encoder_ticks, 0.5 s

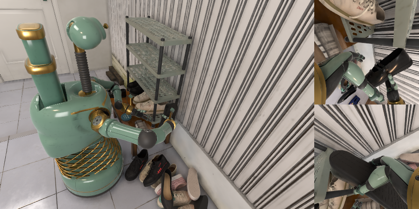R joints 122 59 38 104 -38 -15 64, 460 -140 472, 10 95 -31, 76 -27 -59, 69, tips 12 2 106, 18 84 105, 3 82 106. L joints 59 29 82 131 -14 66 49, 371 -63 458, 52 -82 23, -52 -10 85, 81, tips 13 18 99, 18 -97 100, 4 -98 101. Torso joints 177. Camera -5 -727 1150, 42 66 -62, 88 -47 9
3432,2717,2482,3236,1610,1882,2772,69,12,2,106,18,84,105,3,82,106,2716,2375,2986,3538,1886,2803,2606,81,13,18,99,18,-97,100,4,-98,101,177

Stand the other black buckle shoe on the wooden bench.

3404,2765,2518,3331,1724,1959,2856,54,15,40,103,17,62,107,4,61,105,2567,2349,3003,3441,1612,2759,2793,81,12,19,99,18,-97,100,4,-98,101,177
